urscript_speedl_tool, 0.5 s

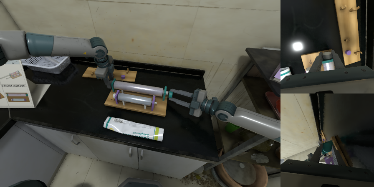R 180 537 461, -74 28 61, -9 86 -50, 39. L -179 533 549, 1 98 18, 21 -18 96, 38. Base. Head 6 49. Camera 1365, 0 75 66, 100 0 0

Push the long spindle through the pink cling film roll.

speedl(in_tool([-0.020, 0.001, 0.006, 0.00, 0.35, 0.02]), a=5) # right
rq_move(254) # right
speedl(in_tool([0.000, -0.001, 0.000, 0.00, 0.00, 0.00]), a=5) # left
rq_move(255) # left
set_base([0.000, 0.000, 0.000])
set_head([0.00, 0.00])
